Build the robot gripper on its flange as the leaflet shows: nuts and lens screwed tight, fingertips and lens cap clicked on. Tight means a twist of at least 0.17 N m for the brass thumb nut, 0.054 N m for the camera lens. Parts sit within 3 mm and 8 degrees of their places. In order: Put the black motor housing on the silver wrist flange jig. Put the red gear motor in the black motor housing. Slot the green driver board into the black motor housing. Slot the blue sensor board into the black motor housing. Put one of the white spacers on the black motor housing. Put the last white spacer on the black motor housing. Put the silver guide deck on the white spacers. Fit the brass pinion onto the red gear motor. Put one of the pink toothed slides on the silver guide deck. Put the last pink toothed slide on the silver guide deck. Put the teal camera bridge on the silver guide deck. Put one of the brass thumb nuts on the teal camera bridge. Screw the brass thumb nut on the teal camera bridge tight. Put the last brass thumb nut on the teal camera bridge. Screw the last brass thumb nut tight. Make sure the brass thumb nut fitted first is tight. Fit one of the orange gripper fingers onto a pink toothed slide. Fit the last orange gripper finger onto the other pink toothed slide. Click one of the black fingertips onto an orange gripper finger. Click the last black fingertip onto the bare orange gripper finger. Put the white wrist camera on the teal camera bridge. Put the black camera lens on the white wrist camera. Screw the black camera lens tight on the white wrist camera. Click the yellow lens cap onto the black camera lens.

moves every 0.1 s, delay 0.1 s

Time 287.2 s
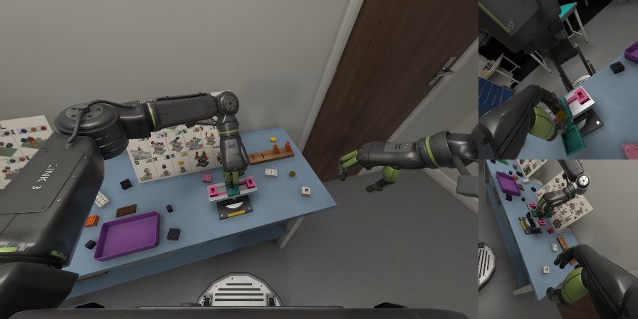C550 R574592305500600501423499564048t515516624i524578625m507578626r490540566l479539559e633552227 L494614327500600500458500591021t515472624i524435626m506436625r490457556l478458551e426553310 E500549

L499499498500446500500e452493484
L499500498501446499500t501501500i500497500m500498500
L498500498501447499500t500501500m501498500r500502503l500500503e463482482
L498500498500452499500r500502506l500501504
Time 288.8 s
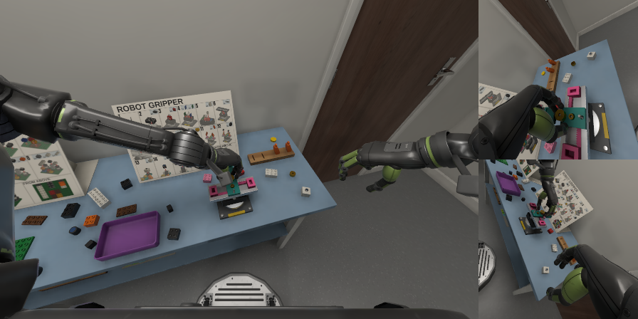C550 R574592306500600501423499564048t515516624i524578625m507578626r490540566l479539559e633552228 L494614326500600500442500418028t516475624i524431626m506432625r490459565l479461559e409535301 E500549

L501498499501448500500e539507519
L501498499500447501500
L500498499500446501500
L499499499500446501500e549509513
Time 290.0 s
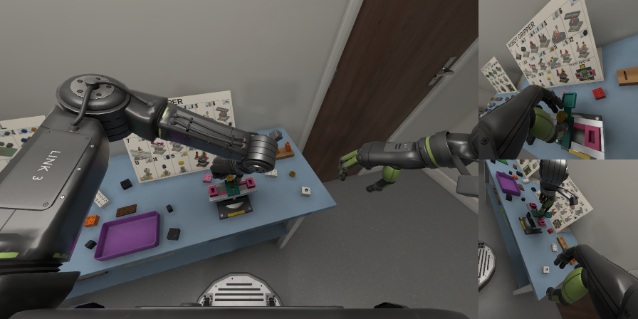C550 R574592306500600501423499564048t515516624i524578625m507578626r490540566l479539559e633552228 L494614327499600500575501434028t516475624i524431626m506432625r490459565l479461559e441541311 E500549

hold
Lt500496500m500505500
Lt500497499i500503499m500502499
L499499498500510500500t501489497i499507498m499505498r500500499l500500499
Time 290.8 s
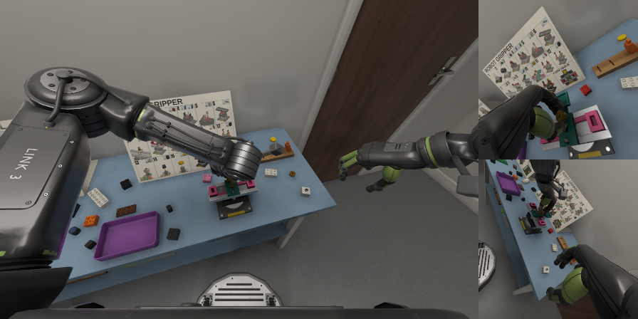C550 R574592306499600501423499564048t515516624i524578625m507578626r490540566l479539559e632552228 L494614327499600500525500403015t516468624i524438625m506438624r490460562l479461557e429537309 E500549

L498499499500553500500l501500498
L499499499500554500500r500500497l500500498e453493482
L499499498499553499500t501478492i498512496m500510496r500499497l500500498
L499499498499548499500t501479492m500509496l500500498e473489484
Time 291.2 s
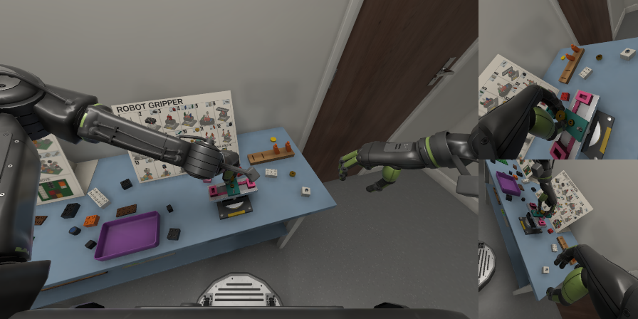C550 R574592306500600501423499564048t515516624i524578625m507578626r490540566l479539559e633552228 L494614326499600501448500414015t515468624i524438625m506438624r490460559l479461554e411534302 E500549

L499499498500536499500t501481494i498511497m500509497r500499498l500499498
L499499498500527499500t501483494r500499498
L499500498499523499500t501484495i497510497m499508497l500499499e509477496
L499500498499522500500t501487496i498509497m500506498r500499499l500499499
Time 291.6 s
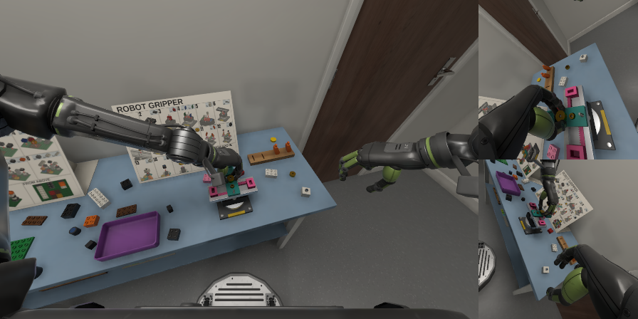C550 R574592305500600501423499564048t515516624i524578625m507578626r490540566l479539559e633552227 L494614326500600501415500447016t514468624i524438626m506437625r490458557l478460552e409527298 E500549

L499499499499520500500t502488497i498508497r500499499
L499499499500517500500t502489497l500499499
L499499499500515499500i498507498m500506498
L498499499500515499500t502487496e476540503
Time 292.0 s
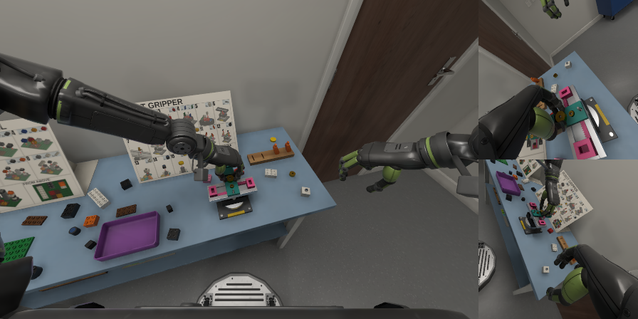C550 R574592305499600501423499564048t515516624i524578625m507578626r490540566l479539559e632552227 L493614327500600501404501471016t514470624i524439625m506438625r490457556l478458551e409526298 E500549

L498499499500516500500
L499499498500516500500
L499499498500516500500t501487496i499509497
L499500499500524500500
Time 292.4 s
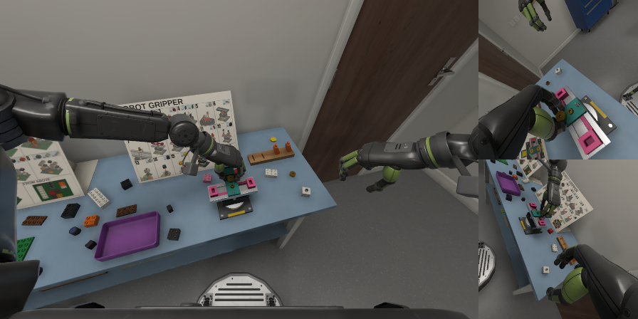C550 R574592305500600501423499564048t515516624i524578625m507578626r490540566l479539559e633552227 L494614327501600501400501494016t515469624i524438626m506437625r490457556l478458551e404539299 E500549

L499499499500536500500t501486496
L499499499500543500500m500506497e520527514
L499499499500548500500
L499499499500552500500e540513518
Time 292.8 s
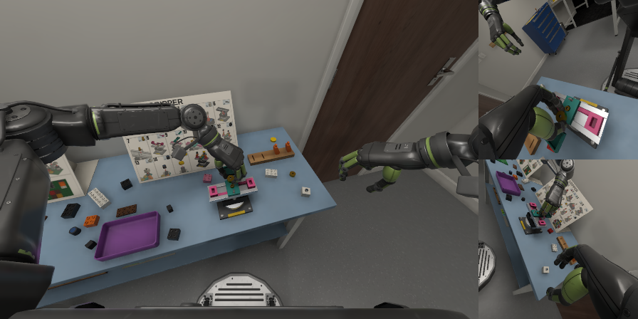C550 R574592305500600501423499564048t515516624i524578625m507578626r490540566l479539559e633552227 L494615327500600500415500552016t515469624i524438625m506438624r490457556l478458551e412551305 E500549

L499499499500554500500t502485495
L499498499500554500500t502484495i498509497m500507498e550505515
L499498500500553500500t502483495
L499498499500550500500e547498508
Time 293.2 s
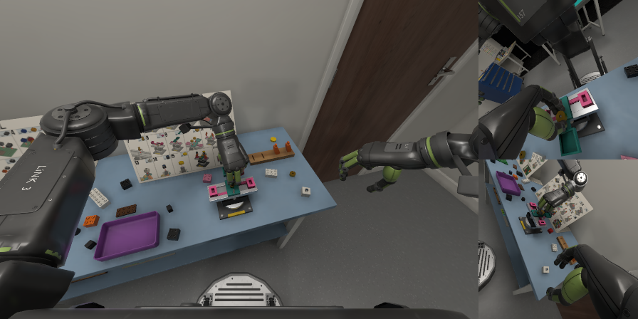C550 R574592305500600501423499564048t515516624i524578625m507578626r490540566l479539559e633552227 L494614327501600499478501598016t516469624i524438625m506438625r490457556l478458551e431553310 E500549

L499498499500545501500t501484495
L499498499501534501500t500485495i498508497m500505497
L499498499501518501500t499487496m500504498
Lt499488496
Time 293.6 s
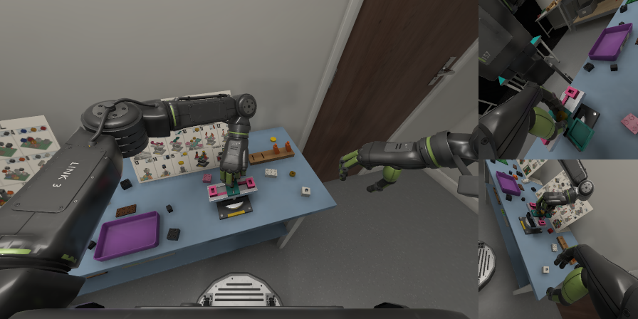C550 R574592305500600501423499564048t515516624i524578625m507578626r490540566l479539559e632552227 L494614326501600498527502596016t516469624i524438625m506438625r490457556l478458551e442553311 E500549

Lt499486496
Lt499484495i498509497m500506498
Lt500482494i498510497m500507497
hold
L498497499
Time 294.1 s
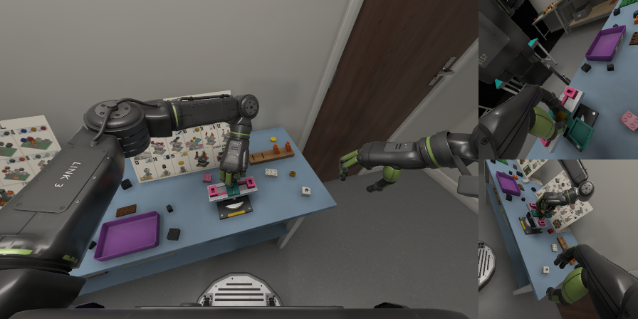C550 R574592305500600501423499564048t515516624i524578625m507578626r490540566l479539559e633552227 L494614326500600499528501596016t516469624i524438625m507438625r490457556l478458551e443553311 E500549

hold
hold
L498497499501478500500t500486496i499508497m500505498e485500500
L498497499501456500500t500494499i499503499m500502499e467500498
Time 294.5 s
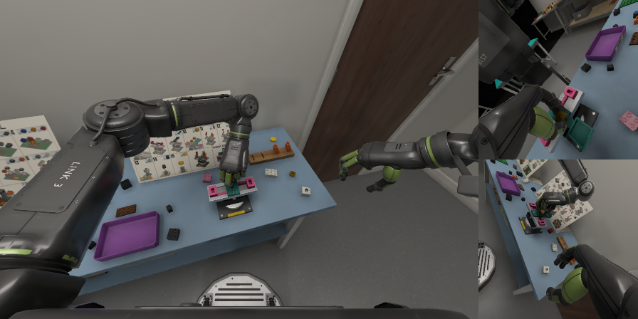C550 R574592305499600501423499564048t515516624i524578625m507578626r490540566l479539559e632552227 L494614326500600499524501597016t515469624i524438625m507438625r490457556l478458551e440553311 E500549

L498497499500447499500t501501500i500499500m500499500
Re500501500 L498497499500446499500t501503500i500497500m500498500e453498491
L498498498500446500500t501505500i500496500m500496500
L499499498500447500500t501504500i499496500e453494484
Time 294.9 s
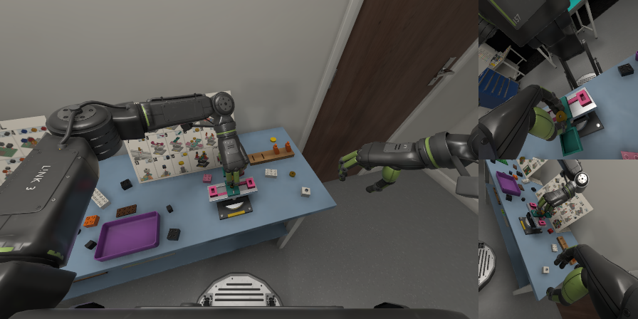C550 R574592305500600501423499564048t515516624i524578625m507578626r490540566l479539559e633552227 L494614327500600500448500585021t515471624i524436626m507435625r490457556l478458551e421552308 E500549

L499500498501447500500t501502500
L499500499501447500500t500501500i500498500m500499500r500500503l501502504e464481482
L499500498500453499500m500499500r500501504l500501503
L499499498501458499500r500502507l501502506e487469488
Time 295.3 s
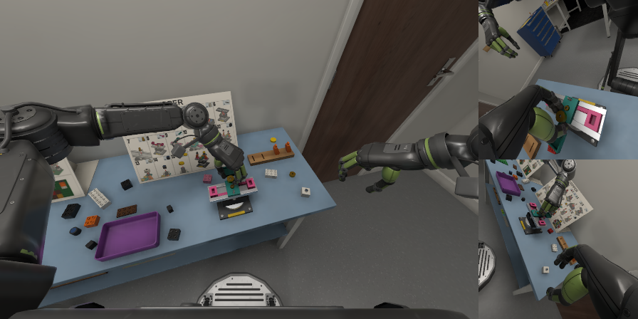C550 R574592305500600501423499564048t515516624i524578625m507578626r490540566l479539559e633552227 L493614327499600500403499524027t515474624i523432626m507432625r490458558l478459553e405545301 E500549

L500499498501464499500r500501504e501457492
L500499498500473499500r499499504l500500503
L499499499500480500500r500500502l500500502
L499500499500482500500r500500502l500500502
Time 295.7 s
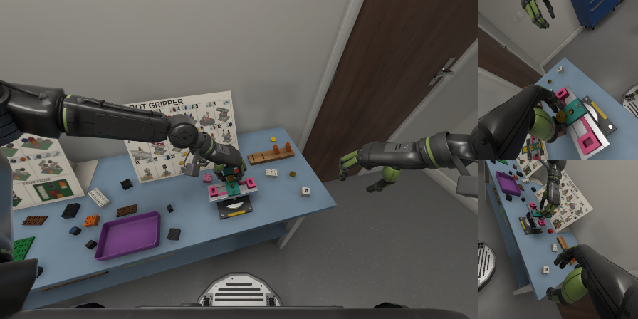C550 R574592306500600501423499564048t515516624i524578625m507578626r490540566l479539559e633552228 L494614327500600500403500476028t515475624i524432626m507432625r490458563l478460557e408528299 E500549

L498499499500483500500e518473497
L499499498500488500500r500501501
L499499499r500501501
hold
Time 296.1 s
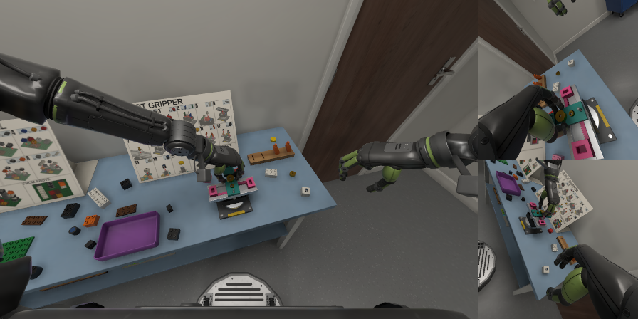C550 R574592306499600501423499564048t515516624i524578625m507578626r490540566l479539559e633552228 L493614326500600501409500458028t515475624i524432626m507432625r490459565l478461559e412521298 E500549

hold
hold
hold
hold
L500500498
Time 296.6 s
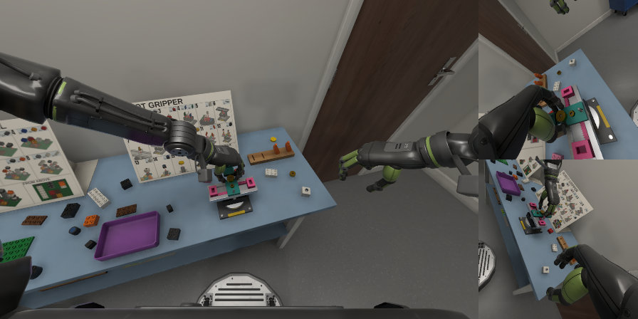C550 R574592306500600501423499564048t515516624i524578625m507578626r490540566l479539559e633552228 L493614327500600501409500457028t515475624i524432626m507432625r490460566l478461559e412521298 E500549

hold
hold
Lt500498500i500503500m500502500
Lt500495500i500506500m500505500
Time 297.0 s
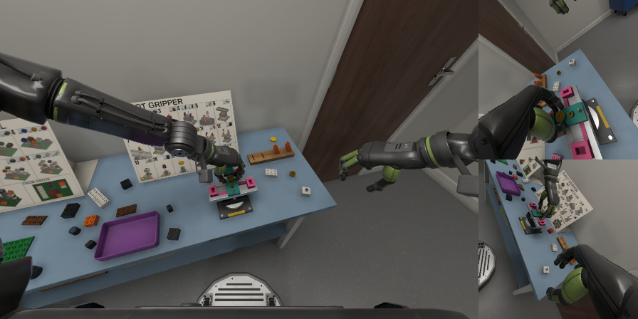C550 R574592306500600501423499564048t515516624i524578625m507578626r490540566l479539559e633552228 L494614326500600500409500458027t515474624i524432626m507432625r490460566l478461559e413521298 E500549

Le496504501
Lt500496500i500504500m500505500
Lt500495499i499503499m499503499
Lt501485495i499508497m499507496r500500498l501500498
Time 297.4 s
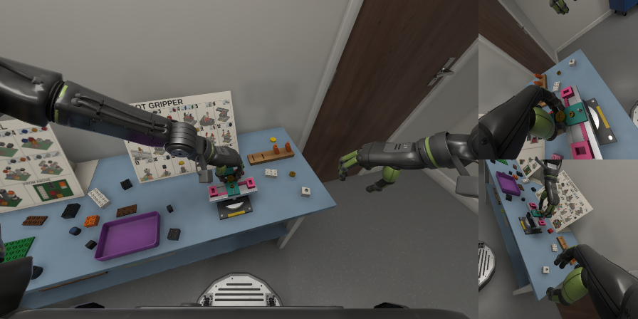C550 R574592306500600501423499564048t515516624i524578625m507578626r490540566l479539559e633552228 L494614326500600500409500457019t515470624i524437626m506436626r490460566l478461559e412523298 E500549

Lt502476491i498513495m499511494r500500497
L499499499500505500500t503476491m500512495l501500497e498503500
L499499499500513500500t503476491i498514495r500500497e491514501
L499499499500517500500r500500497l500500498
L499499499500518499500l500500498e480536502
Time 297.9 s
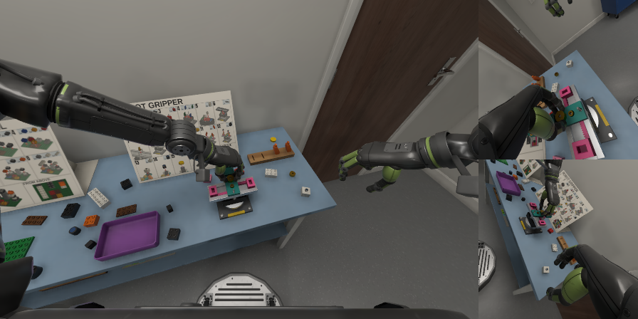C550 R574592306500600501423499564048t515516624i524578625m507578626r490540566l479539559e633552228 L493614327500600500405500468016t516468624i525438625m506437625r490460562l479461556e408528299 E500549

L499499499500518499500i497513496r500500497l500500498
L499499498500518500500
L499499499500526500500t502479492i497512496r500499497l500499498
L499499499500536500500t501480493i497511496m499510496l500499498
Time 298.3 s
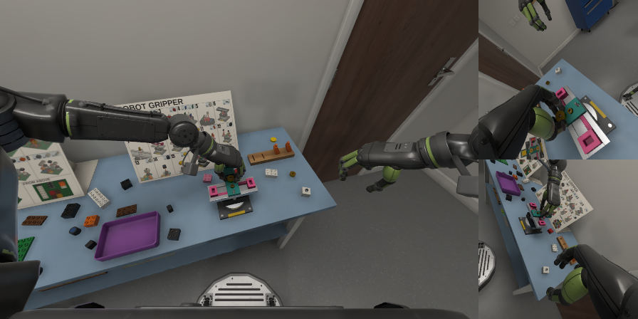C550 R574592305500600501423499564048t515516624i524578625m507578626r490540566l479539559e633552227 L494614327500600500400500496016t516468624i525438625m506437625r490460559l479461554e404542300 E500549

L499499499500543499500t501482494i497510497m499509497e518527513
L499499499500548499500t501483495i498510497m500508497r499499499l500499499
L500499499500552500500t500484495l500499499
L500499499500554500500t500485495i499509497m501507497e547509518
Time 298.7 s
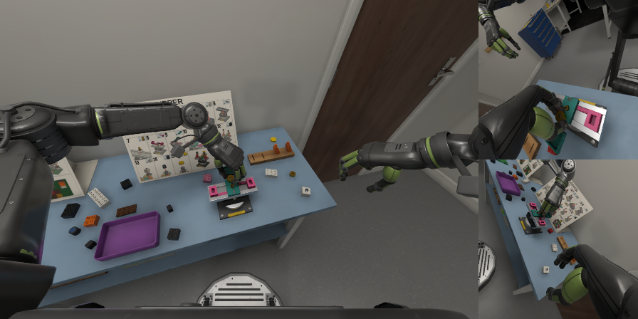C550 R574592305500600501423499564048t515516624i524578625m507578626r490540566l479539559e633552227 L494614327501600500419501558016t516469624i524438625m506438625r490459557l478459552e415553306 E500549

L500498499500554500500t499486495i498508497m500506497r500499499l500499499
L500498499501554500500t499487496i498507498m500505498e550500512
L499498499501552500500t498486496r500498499
L499498499501546501500t498481493i498510496m500507497
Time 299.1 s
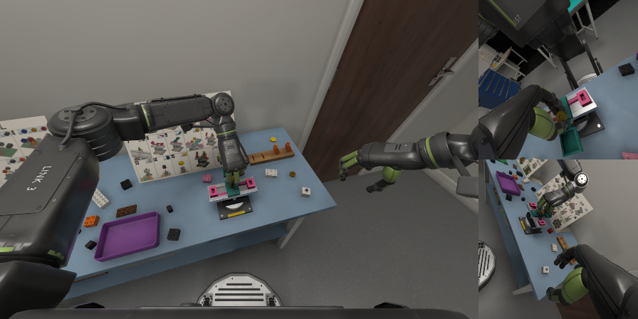C550 R574592305500600501423499564048t515516624i524578625m507578626r490540566l479539559e633552227 L494614326501600499476501597016t517469624i524438625m506438625r490458556l478458551e431554310 E500549

L500498499500535501500t498479493i498511496r500499500e530496502
L499498499501519501500i498512496m500508497
L499498499501507501500t496478492
hold
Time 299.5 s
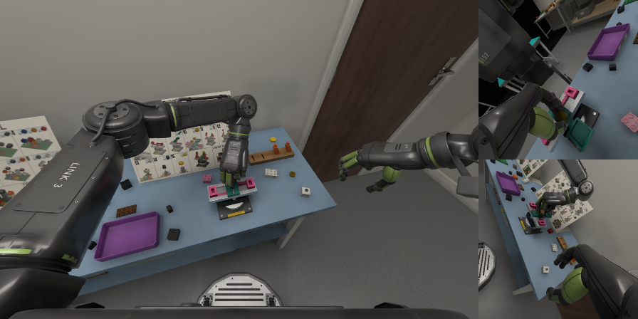C550 R574592305500600501423499564048t515516624i524578625m507578626r490540566l479539559e632552227 L494615326501600498527501596015t519469624i523438625m506439625r490457556l478458551e442553311 E500549

Lt495481493m500507497
L498498499501494500500t496487496i499508498m500505498
L498498499501474500500t499497499i500502499m500501499
L498498499501456501500t500501500i500498500m500499500e467501497
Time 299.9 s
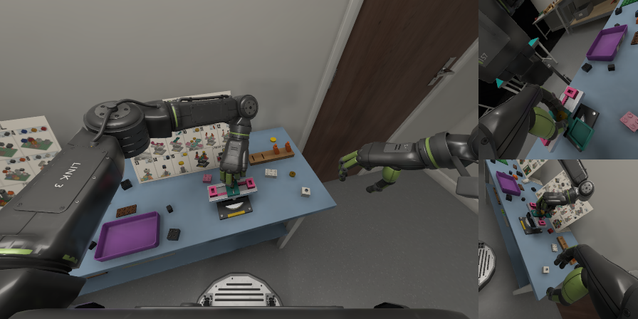C550 R574592305499600501423499564048t515516624i524578625m507578626r490540566l479539559e632552227 L494615326501600499519501598016t518469624i524438626m506439625r490457556l478458551e439554311 E500549

L498498499501448501500t501503500i499496500m500497500
L498498499501447500500t502504500i499493500m500494500r500501501l500500501e453498491
L498499498501447499500t500505500m500493500r500502503l501502503
L498500499500447500500t498503500m500495500r500503504l501503504e453492483
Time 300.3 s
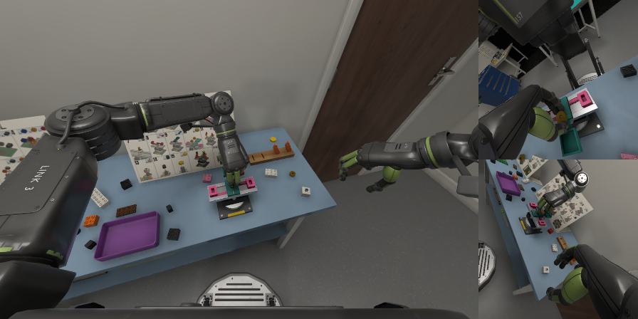C550 R574592305500600501423499564048t515516624i524578625m507578626r490540566l479539559e633552227 L494614327500600500446500584025t518473624i523432626m506434625r490457557l478458551e419553308 E500549

L499501499500447500500i501499500r500502506l500501503
L499501499501449500500t498500500r500501504l500501502e465481482
L499500498501454499500m501501500l500500502
L499499499501458500500t499500500r500500502e487465488
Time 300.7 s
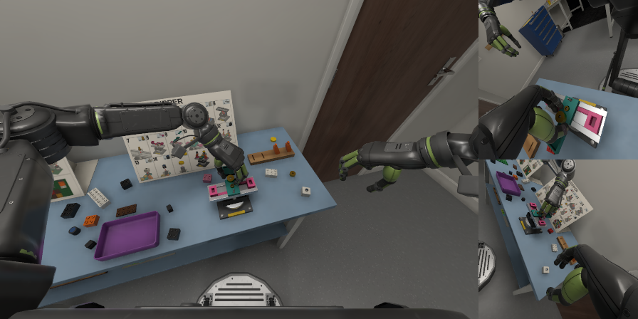C550 R574592305500600501423499564048t515516624i524578625m507578626r490540566l479539559e633552227 L494614327500600500403500522030t516476624i524430626m506430625r490460562l478460555e405545301 E500549

L499499499501465500500r500500502l500500502e502458493
L499499499501474499500r500500502
L499500499500480499500r500500502l501500502e515464497
L499499499500482500500e520465498
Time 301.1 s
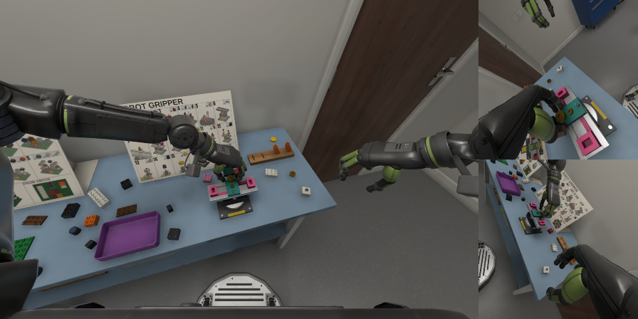C550 R574592306500600501423499564048t515516624i524578625m507578626r490540566l479539559e633552228 L494615327501600501403501476030t515476624i524430626m507431625r490460565l478461557e408529299 E500549

L498499498500482501500l501500502e513478498
L499499497500482500500e499501500
L500500498500476500500e484528503
L499500500500466500500e482546506
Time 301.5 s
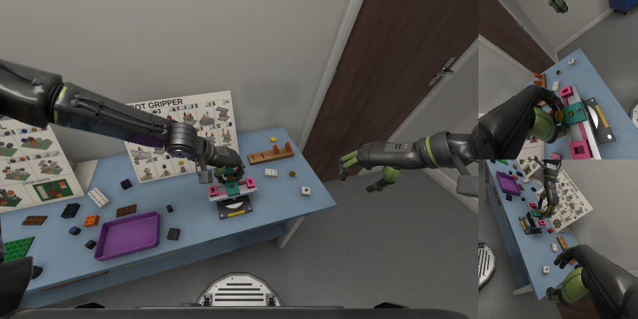C550 R574592306499600501423499564048t515516624i524578625m507578626r490540566l479539559e632552228 L493615326500600500413500451030t515476624i524430626m507431625r490460566l479461559e408528299 E500549

L498499502501459500500
L499497501502459500500
L501497499501465500500
L501498499501480500500
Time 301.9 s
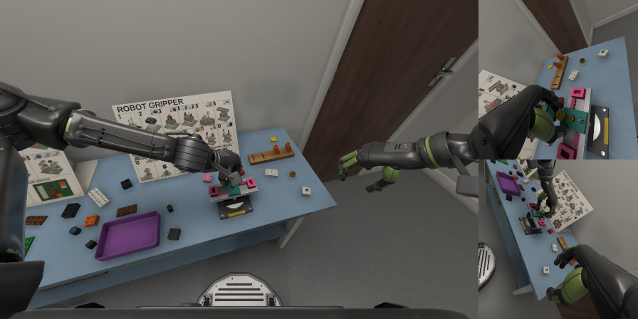C550 R574592306500600501423499564048t515516624i524578625m507578626r490540566l479539559e633552227 L494615326500600501454501411030t515476624i524430626m507431625r490460566l479461559e410540303 E500549

hold
L498500499500499500500
hold
hold
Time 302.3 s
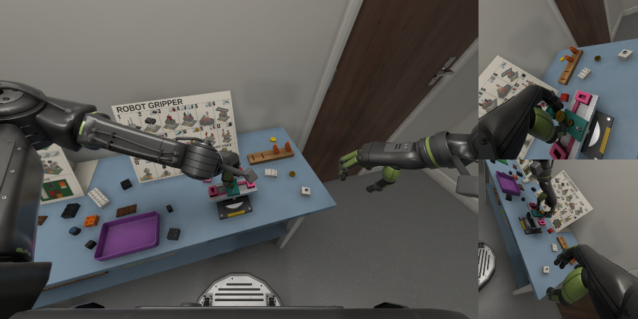C550 R574592306500600501423499564048t515516624i524578625m507578626r490540566l479539559e633552228 L494615326500600501464501407030t515476624i524430626m507431625r490460566l479461559e411540304 E500549

Lt500496500i500506500m500505500
hold
Lt500496500i500506500m500505500
Lt500496500i500505500m500501500
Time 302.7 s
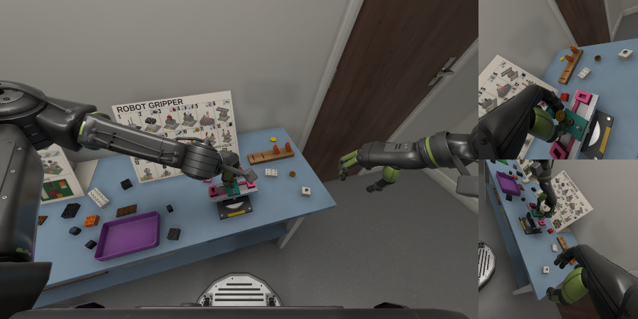C550 R574592306500600501423499564048t515516624i524578625m507578626r490540566l479539559e633552228 L494615326500600501464501407022t515472624i524435626m507435625r490460566l479461559e411540304 E500549

hold
Lt500496500i499501499
Lt500492498i499506498m499506498
Lt502475491i497515495m499514494r500500498l500500498
Lt505462481i496523491m499521490r500500497
Lt505460478i496524490m499522489l501500497
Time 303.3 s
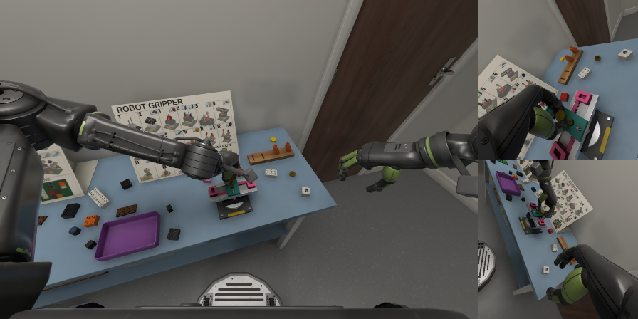C550 R574592306500600501423499564048t515516624i524578625m507578626r490540566l479539559e633552227 L494615326500600501464501407015t516468624i523438625m507437625r490460564l479460558e411540304 E500549

L498499499500505500500t504465483i497520492m498519491r500500497
L498499499500523500500t503468485i497518493m496517492r500500497l501499498
L499499498499539500500t502471487i495515494m496515493l500500498e480491487
L498500499499539500500t500473488m500513494r500500497l500500498
